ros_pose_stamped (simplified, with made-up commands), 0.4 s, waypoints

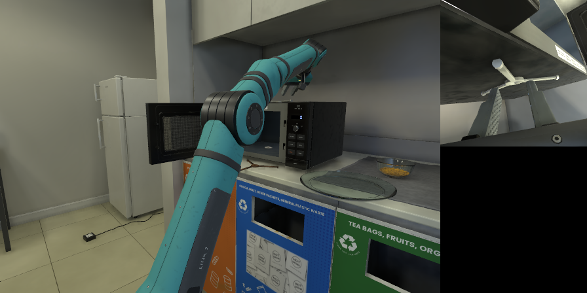R 967 -182 1240, 69 39 -61, -49 87 0, 34. Base. Camera -183 -248 1187, 93 32 -17, 32 -95 -1
pose: {position: {x: 0.9669, y: -0.1817, z: 1.2396}, orientation: {x: -0.229, y: 0.866, z: 0.114, w: 0.429}}
gripper: {position: 0.0338}
base: {forward: 0.0000, left: 0.0000, turn_left: 0.000}

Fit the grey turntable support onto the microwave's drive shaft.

pose: {position: {x: 0.9786, y: -0.1844, z: 1.2151}, orientation: {x: -0.252, y: 0.859, z: 0.126, w: 0.428}}
